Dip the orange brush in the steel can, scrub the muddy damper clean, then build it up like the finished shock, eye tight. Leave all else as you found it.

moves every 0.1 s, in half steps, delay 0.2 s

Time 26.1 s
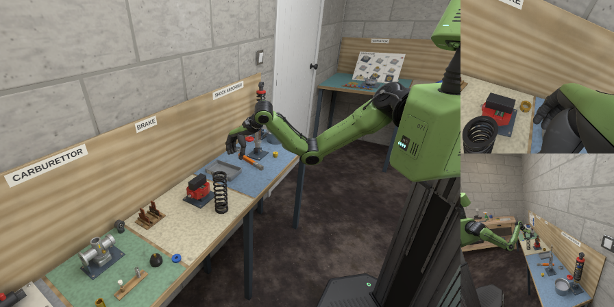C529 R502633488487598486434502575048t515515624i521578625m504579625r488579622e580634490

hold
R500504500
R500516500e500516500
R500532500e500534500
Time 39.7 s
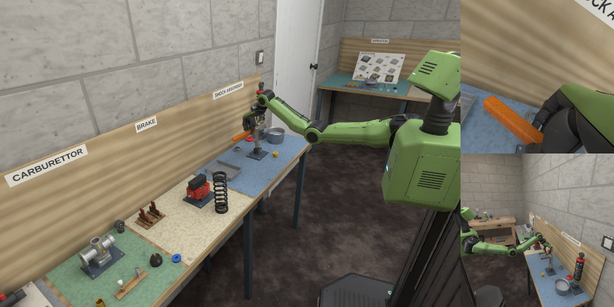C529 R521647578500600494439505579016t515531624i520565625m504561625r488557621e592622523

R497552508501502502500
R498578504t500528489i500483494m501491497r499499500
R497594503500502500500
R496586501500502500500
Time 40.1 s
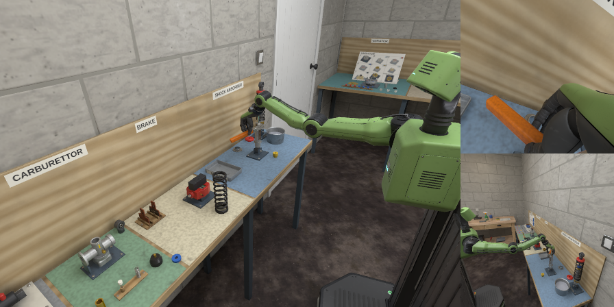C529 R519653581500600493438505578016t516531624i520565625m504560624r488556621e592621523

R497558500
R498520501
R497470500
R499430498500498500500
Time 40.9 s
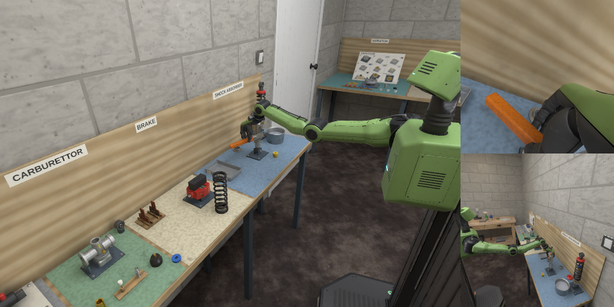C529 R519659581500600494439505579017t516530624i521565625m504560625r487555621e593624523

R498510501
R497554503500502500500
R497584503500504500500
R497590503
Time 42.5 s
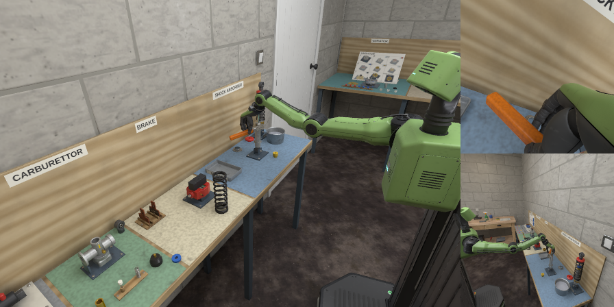C529 R519650581500600494437505578017t516530624i521565625m504560625r488556621e592619524

R496588501
R496576501500500500500
R496530501
R497480500
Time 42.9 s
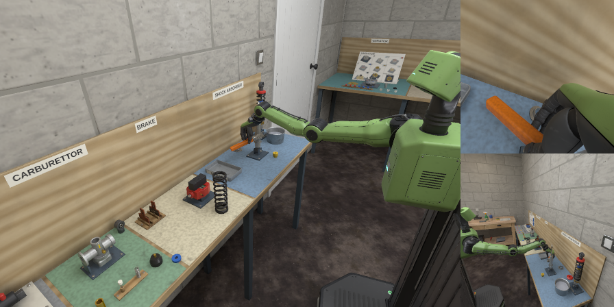C529 R519666581500600494439505579017t516530624i521565625m504560625r488556621e593626523

R497438500
R499414498500496500500
R499404498500494500500
R500410500
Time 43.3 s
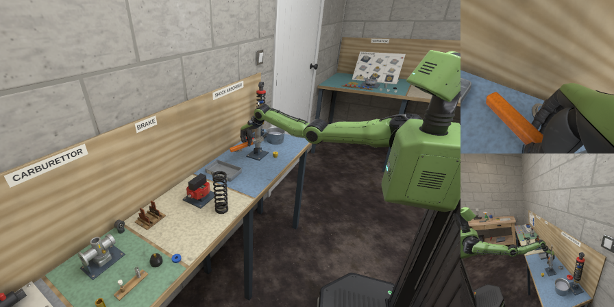C529 R519666581500600494439505579017t516530624i521565625m504560625r488556621e593626523

R500448500t497528489r500499499
R500492500
R498542501
R497574505500502500500
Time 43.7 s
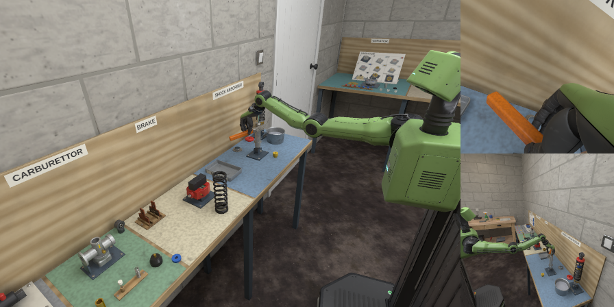C529 R519650581500600494438505578017t516530624i521565625m504560625r488555621e592619524

R495592504
R496588501500502500500
R499562496500502500500
R502532487500502500500
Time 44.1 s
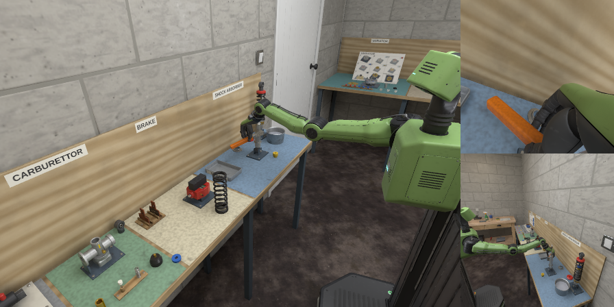C529 R519663582501600494439505579017t516530624i521565625m504559625r488555620e593624523

R515508471500502497500
R533496458502500493500
R557492456505496488500
R581492465507494483500t500527490i500485495m500490495r500495498
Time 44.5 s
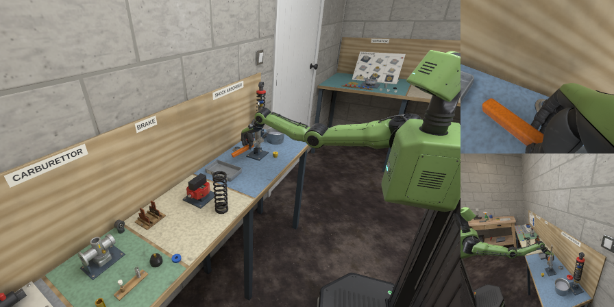C529 R520672579501600494440506580017t514530624i521564625m504560625r488557621e595633521

R596492483512500487500
R600490506517510496500
R595488524517518501500
R586486532515520503500t502528489i498487496
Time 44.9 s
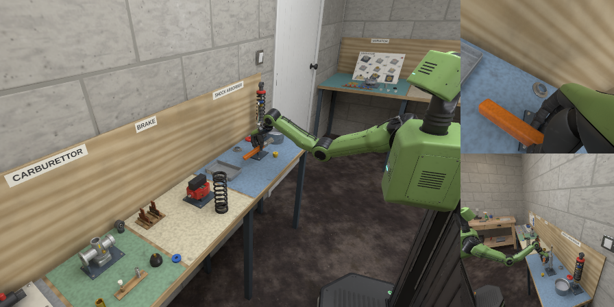C529 R536671573510600501440506580017t513530624i522563625m504561625r487558621e606650521

R560488527510516502500
R533494517506510500500
R514496507
Rt503528490i499486495
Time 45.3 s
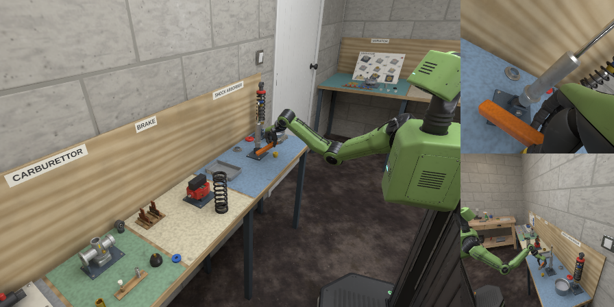C529 R553668578508599510450495586017t512530624i521563625m504560625r487558621e621657526

hold
hold
R489486494500500503500
R474468485498498507500
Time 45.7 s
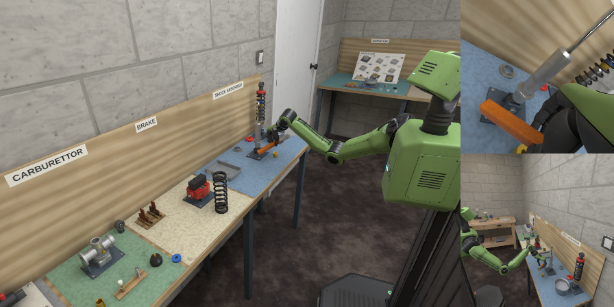C529 R555668579509599511452494587017t513530624i521563625m504560625r487557621e622657527

R459446474498496513500t504528489m501491496r501495498
R448430468496496517500
R442420463494498521500
R439418460493500522500
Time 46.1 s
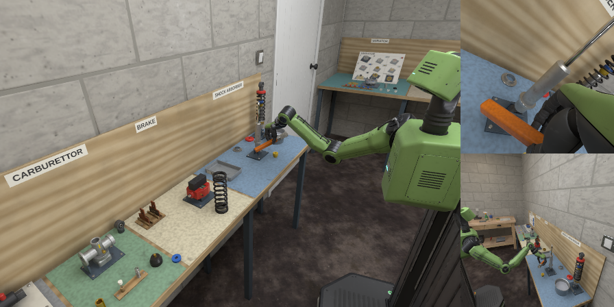C529 R550662576504599510451493587017t513530624i521563625m504560625r487557621e618655526

R439418460490502522500
R440418462487502522500
R448428468489502518500
R459444474491502513500
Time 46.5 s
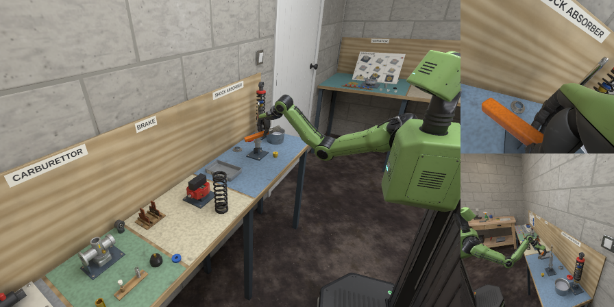C529 R537645568488599504452490587017t515530624i521564625m504560625r487557621e606648523

R476464484494500508500
R487480491497500505500
hold
hold
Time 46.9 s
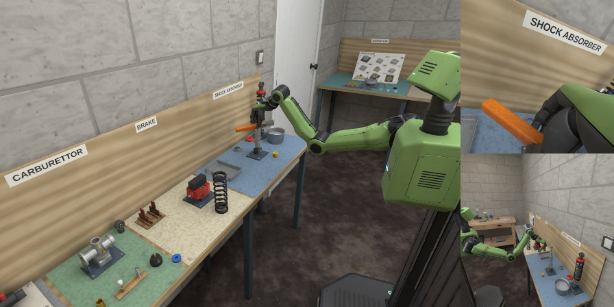C529 R528632562478598498454492588017t515530624i521564625m504560625r487556621e598640521

R500498500
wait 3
B500500503
B500500513
B500500528
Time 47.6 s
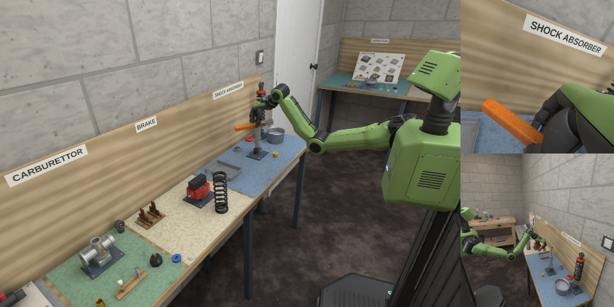C529 R527631562477597497454492588017t515530624i521564625m504560625r487557621e597639520

R497500497 B500500543
R496500495i500485494r501495498 B500500555
B500500564
B500500570
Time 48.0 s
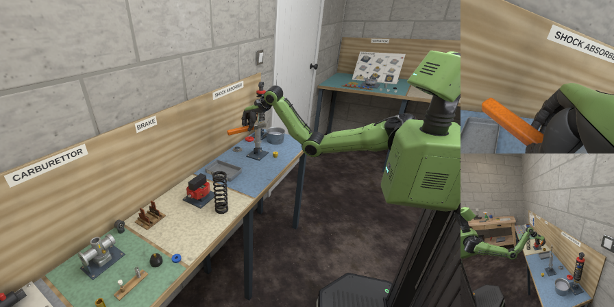C529 R515632549478597495446492584017t515530624i521564625m504560625r487556621e590639516

B500500574
R500500497 B500500575
B500500573
B501500568
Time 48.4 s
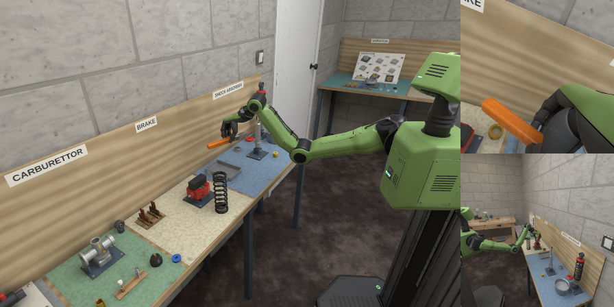C529 R492632516479597490429492570017t515530624i522564625m504560625r488556621e573639500

R500498500 B501500559
B500500548
R501498502 B500500536
R503496503 B500500521
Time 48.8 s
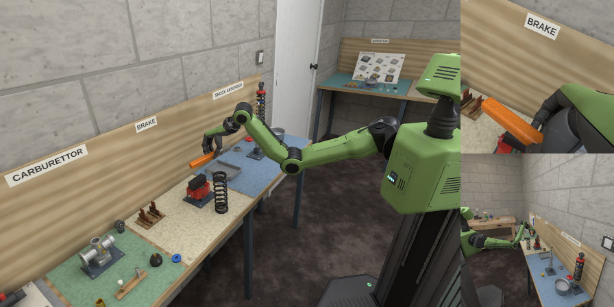C529 R477632483482597486417492555017t515530624i522564625m504560625r488556621e559639482

B500500508
R500500503
hold
Rt503527490i499485495m500492497r501494497
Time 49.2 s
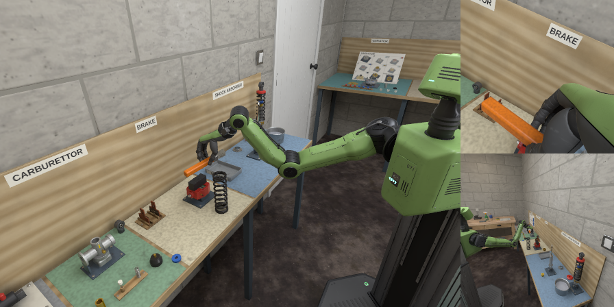C529 R474632473482597486414492551017t515530624i522564625m504560625r488556621e555639475

hold
hold
R485512489502494499500
R469530476503488497500
